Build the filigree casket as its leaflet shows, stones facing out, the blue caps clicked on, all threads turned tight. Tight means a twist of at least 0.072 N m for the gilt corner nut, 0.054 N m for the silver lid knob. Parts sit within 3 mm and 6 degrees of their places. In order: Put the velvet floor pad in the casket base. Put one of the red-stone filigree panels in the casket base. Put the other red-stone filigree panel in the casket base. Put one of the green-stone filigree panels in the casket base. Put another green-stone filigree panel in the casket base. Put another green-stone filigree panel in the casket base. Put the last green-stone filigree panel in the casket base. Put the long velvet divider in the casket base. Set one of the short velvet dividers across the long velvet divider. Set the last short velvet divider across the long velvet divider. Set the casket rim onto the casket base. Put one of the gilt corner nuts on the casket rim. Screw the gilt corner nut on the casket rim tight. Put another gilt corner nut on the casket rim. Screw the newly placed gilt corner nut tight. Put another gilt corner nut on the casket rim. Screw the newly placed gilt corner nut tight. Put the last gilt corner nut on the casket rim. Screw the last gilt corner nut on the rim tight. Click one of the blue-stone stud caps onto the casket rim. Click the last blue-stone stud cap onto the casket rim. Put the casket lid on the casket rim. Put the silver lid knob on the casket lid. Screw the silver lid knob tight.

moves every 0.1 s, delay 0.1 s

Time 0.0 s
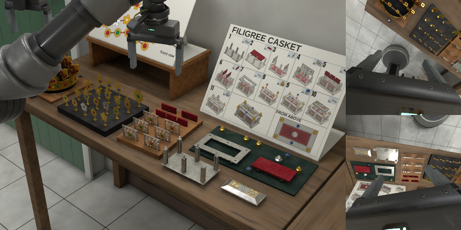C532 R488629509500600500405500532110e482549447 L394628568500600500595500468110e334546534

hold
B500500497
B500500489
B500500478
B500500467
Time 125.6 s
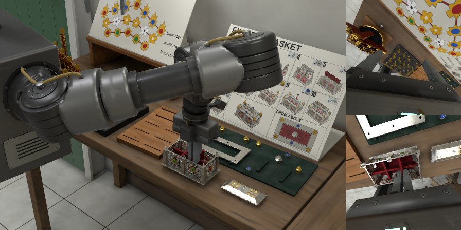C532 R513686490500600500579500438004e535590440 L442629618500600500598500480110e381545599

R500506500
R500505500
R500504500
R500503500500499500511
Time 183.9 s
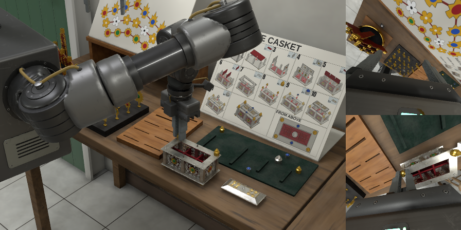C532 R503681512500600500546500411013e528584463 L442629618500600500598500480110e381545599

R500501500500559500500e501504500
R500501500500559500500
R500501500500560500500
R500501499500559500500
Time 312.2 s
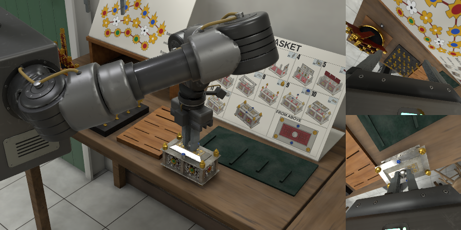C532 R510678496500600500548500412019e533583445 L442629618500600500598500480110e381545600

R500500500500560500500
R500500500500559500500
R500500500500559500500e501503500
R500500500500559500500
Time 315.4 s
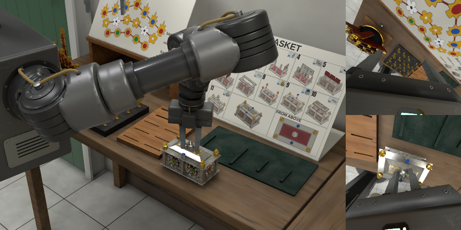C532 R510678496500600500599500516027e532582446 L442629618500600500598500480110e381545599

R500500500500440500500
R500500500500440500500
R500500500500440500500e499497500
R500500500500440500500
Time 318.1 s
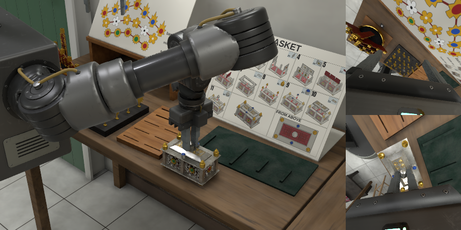C532 R510678496500600500589500545019e532581446 L442629618500600500598500480110e381545600

R499500500500559500500e501502500
R500500500500560500500
R500500500500559500500
R500500500500560500500e501502499
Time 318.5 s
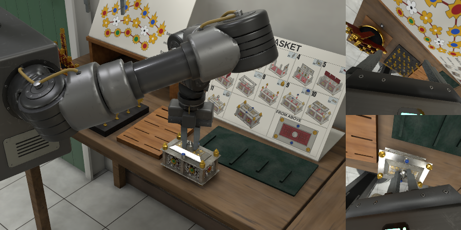C532 R510678496500600500592500460019e532583446 L442629618500600500598500480110e381545600

R500501499500560500500
R499501499500559500500
R499501500500559500500e501502499
R499501500500560500500
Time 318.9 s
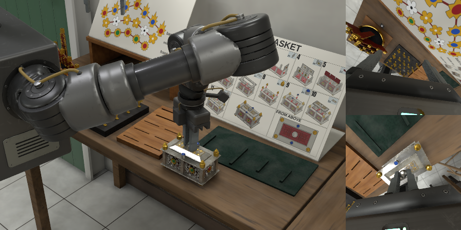C532 R510678496500600500527500404019e533583445 L442629618500600500598500480110e381545600

R499501500500560500500
R499501500500559500500e501503500
R499501500500559500500
R499501500500559500500e500501501
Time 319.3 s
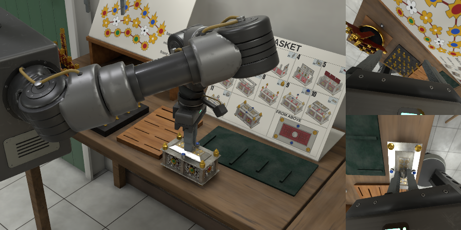C532 R510678496500600500443500418019e533585445 L442629618500600500598500480110e381545600

R500501500500560500500
R500501500500559500500
R500501500501560500500e501503498
R500501500501560500500
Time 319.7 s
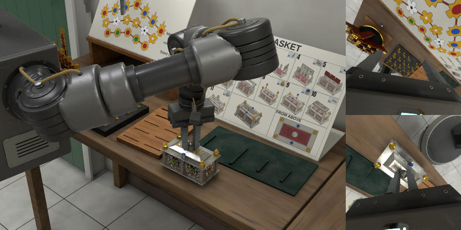C532 R510678496500600500400500503019e533586445 L442629618500600500598500480110e381545599

R500501500500559500500
R500501500500556500510e500502501
R500501500500538500507
R500501500500512500500
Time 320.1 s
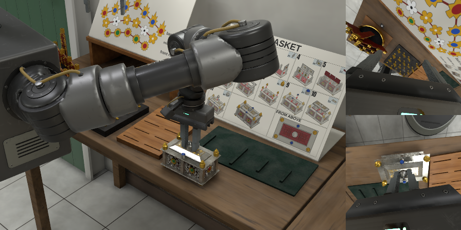C532 R510679496500600500423500563029e534586445 L442629618500600500598500480110e381545599

R500500500500480500500
R500499500500454500500
R500499500500442500500e499496501
R500500500500440500500
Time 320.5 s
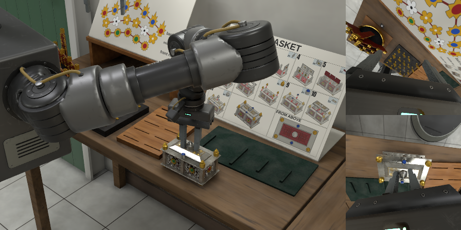C532 R510679496500600500401500514026e534586445 L442628618500600500598500480110e381545599

R500500500500440500500
R499500500500440500500e499497501
R500500500500440500500
R500500500500440500500
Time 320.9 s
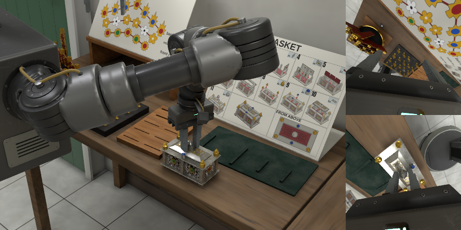C532 R510679496500600500427500432026e533585445 L442629618500600500598500480110e381545600

R500500500500440500500e499496500
R500500500500440500500
R500499500500440500500
R500499500500441500500e499497501
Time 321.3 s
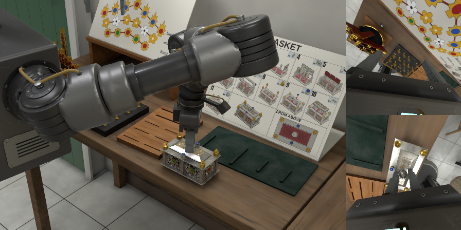C532 R510679496500600500517500401026e533584445 L442629618500600500598500480110e381545600

R500500500500440500500
R500500500500439500500
R500500499500440500500e499497500
R500500500500440500500
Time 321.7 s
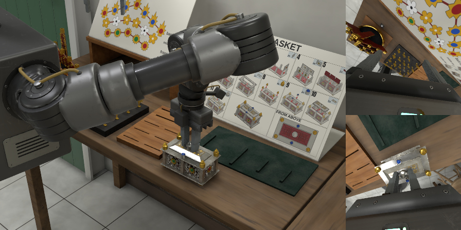C532 R510679496500600500588500452026e533583446 L442629618500600500598500480110e381545600

R499500500500440500500
R499500500500440500500e499496500
R500500500500440500500
R500500500500440500500
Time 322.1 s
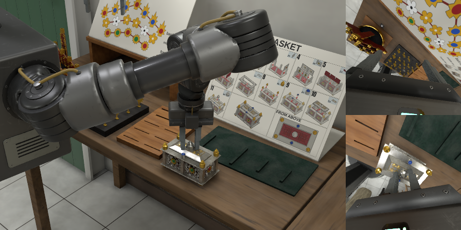C532 R510679496500600500593500538026e532582446 L442629618500600500598500480110e381545599

R500500500500440500500e499496500
R500500500500440500500
R500499500500440500500
R500500500500441500500e499497500
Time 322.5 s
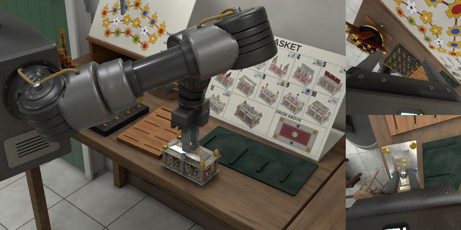C532 R510679496500600500540500592026e532581446 L442629618500600500598500480110e381545599

R500500500500440500500
R500500500499444500489
R500499500499465500500
R500500500500487500500
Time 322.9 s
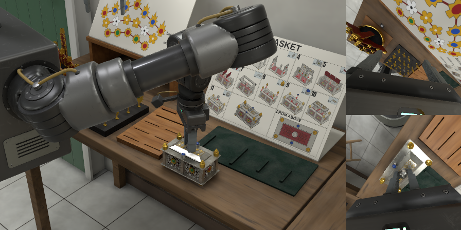C532 R510679496500600500467500594020e531580447 L442629618500600500598500480110e381545599

R500500500500498500493
hold
hold
R500500500500525500500e500498499
R500500500500549500500
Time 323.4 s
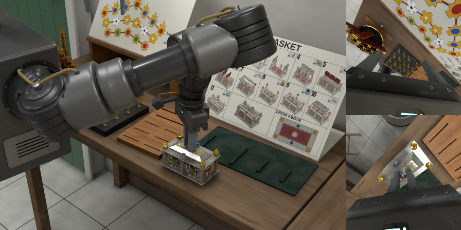C532 R510679496500600500469500595019e531580447 L442629618500600500598500480110e381545599

R500500500500558500500
R500500500501559500500e501502498
R500500499501559500500
R499500499500560500500
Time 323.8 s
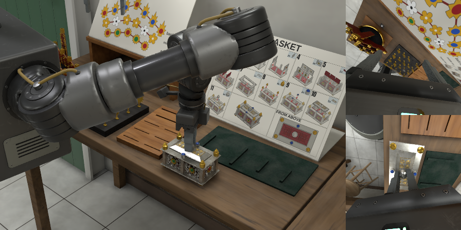C532 R510679496500600500552500586019e532581446 L442629618500600500598500480110e381545599

R499500500500560500500
R500500500500559500500e500501501
R500500500500559500500
R500500499500560500500
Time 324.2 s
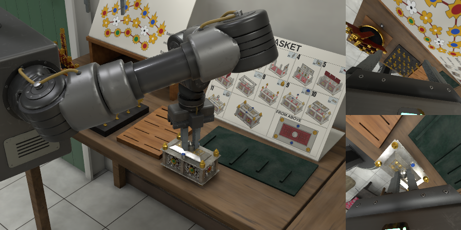C532 R510679496500600500600500503019e532582446 L442629618500600500598500480110e381545599

R500500499500559500500e501502499
R500500499500559500500
R499500500500560500500
R499500500500560500500e500502500
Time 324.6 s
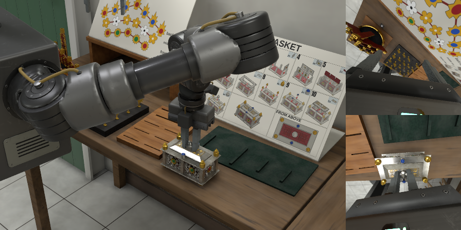C532 R510679496500600500574500433019e533583445 L442629618500600500598500480110e381545600

R499500500500559500500
R499500500500559500500
R499500500500559500500e501501500
R499500500500560500500
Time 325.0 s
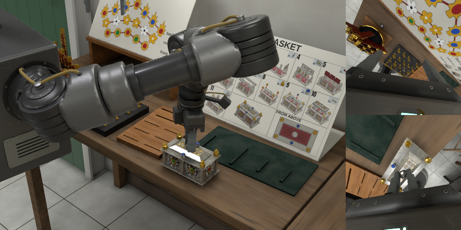C532 R510679496500600500484500401019e533584445 L443629618500600500598500480110e381545599

R499500500500560500500
R499500500500560501500e500501500
R499500500500559501500
R499500500500559500500
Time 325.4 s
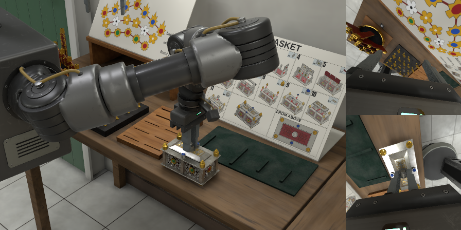C532 R510679496500600500419500441019e533585445 L443629618500600500598500480110e381545600

R500500500500560500500
R500500500500560500500e501503500
R500500500500560500500
R500500500500556500510
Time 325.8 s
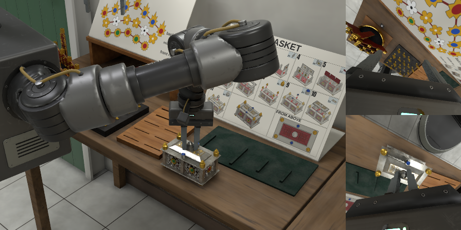C532 R510679496500600500406500535019e534587445 L442628618500600500598500480110e381545600

R500500500500537500507e500501500
R500500500500512500500
R500500500500481500500
R500500500500458500500
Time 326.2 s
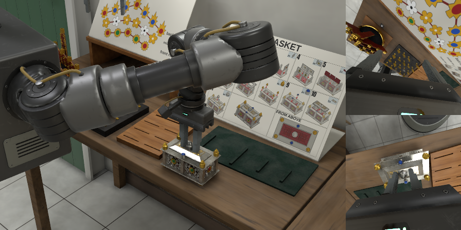C532 R510679496500600500420500560026e534587445 L442629618500600500598500480110e381545599

R500500500500447500500e499496500
R500500500500444500500
R500499500500444500500
R499499500500445500500e499497501
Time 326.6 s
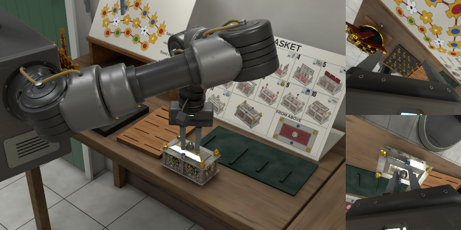C532 R510679496500600500401500487026e533586445 L442629618500600500598500480110e381545599

R500500500500445500500
R500500500500445500500
R500500500500445500500e499497501
R500500500500445500500
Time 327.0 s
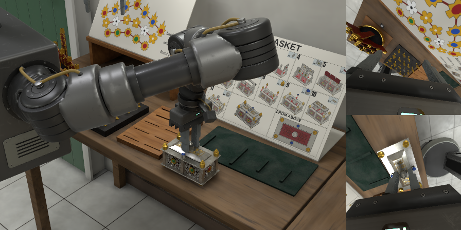C532 R510679496500600500442500419026e533585445 L442629618500600500598500480110e381545599

R500500500500445500500
R500500500500444500500e499496500
R500500500500445500500
R499499500500444500500
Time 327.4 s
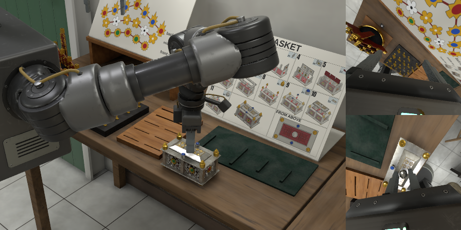C532 R510679496500600500530500405026e533584446 L442629618500600500598500480110e381545600

R500500499500445500500
R500500499500445500500e499496500
R500500500500445500500
R500500500500449500488
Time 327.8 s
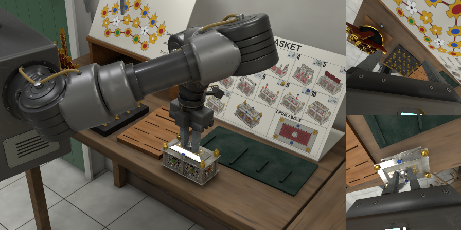C532 R510679496500600500590500457026e532583446 L442629618500600500598500480110e381545599

R500500500500468500500
hold
R500500500500498500500
hold
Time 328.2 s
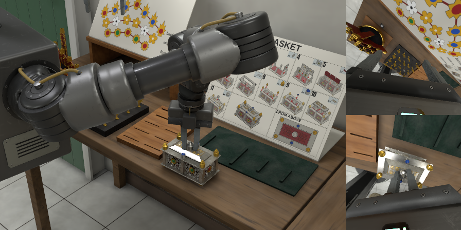C532 R510679496500600500599500485019e532583446 L442629618500600500598500480110e381545599

R500500500500500500493
R500500500500500500504
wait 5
R500500500500523500500e499498501
R500500500501545500500
R500500500500553500500
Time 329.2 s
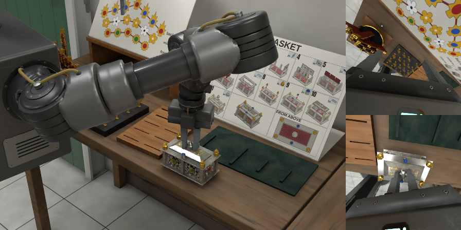C532 R510679496500600500584500446019e532583446 L442629618500600500598500480110e381545599

R500500500500554500500
R500500500500555500500e500501500
R500500500500555500500
R499500500500555500500
